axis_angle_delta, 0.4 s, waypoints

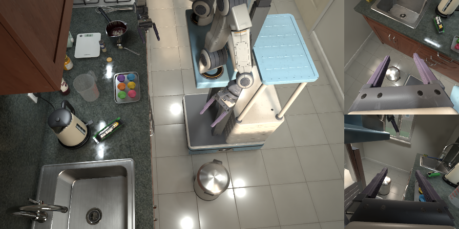R 582 -105 1141, -25 96 -15, 96 27 12, 80. L 342 473 1232, 55 30 -78, 55 -83 6, 67. Camera 540 938 2225, -3 -45 -89, -100 8 0

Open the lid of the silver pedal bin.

right position: -5.8 -2.0 -1.5; rotation: -0.93 0.14 -0.34 16.2
left position: 0.5 0.6 -3.2; rotation: 0.01 0.85 -0.53 24.1; gripper: 5.7
